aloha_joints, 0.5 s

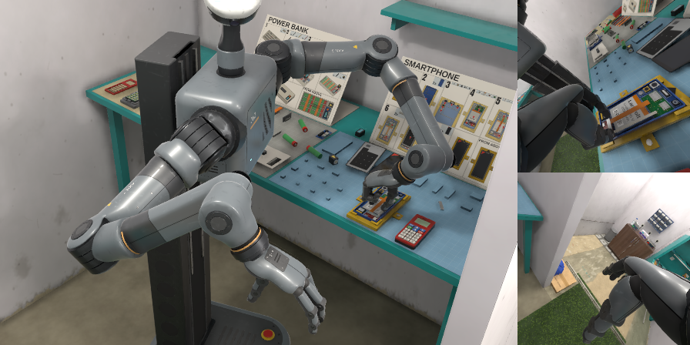R joints -36 55 63 136 83 -88 8, 351 -495 254, 0 0 -100, 100 0 0, 96, tips 17 -13 122, 29 106 123, 6 107 125, -18 107 121. L joints 86 48 -102 85 -60 92 32, 443 120 54, 0 0 -100, 97 -25 0, 11, tips 17 -27 123, 25 -65 125, 6 -44 75, -13 -41 67. Torso joints 666. Base. Camera 519 -1188 1026, -25 78 -57, 95 32 2
[1.508, 0.831, -1.784, 1.484, -1.049, 1.610, 0.557, 0.12, 0.017, -0.027, 0.123, 0.025, -0.065, 0.125, 0.006, -0.044, 0.075, -0.013, -0.041, 0.067, -0.622, 0.965, 1.102, 2.373, 1.442, -1.536, 0.132, 1.00, 0.017, -0.013, 0.122, 0.029, 0.106, 0.123, 0.006, 0.107, 0.125, -0.018, 0.107, 0.121, 0.666, 0.000, 0.000, 0.000]

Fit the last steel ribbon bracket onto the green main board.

[1.550, 0.754, -1.839, 1.187, -1.266, 1.753, -0.037, 0.14, 0.016, -0.025, 0.123, 0.025, -0.068, 0.125, 0.006, -0.044, 0.075, -0.013, -0.040, 0.067, -0.622, 0.965, 1.102, 2.373, 1.442, -1.536, 0.131, 1.00, 0.017, -0.013, 0.122, 0.029, 0.106, 0.124, 0.006, 0.107, 0.125, -0.018, 0.107, 0.121, 0.666, 0.000, 0.000, 0.000]
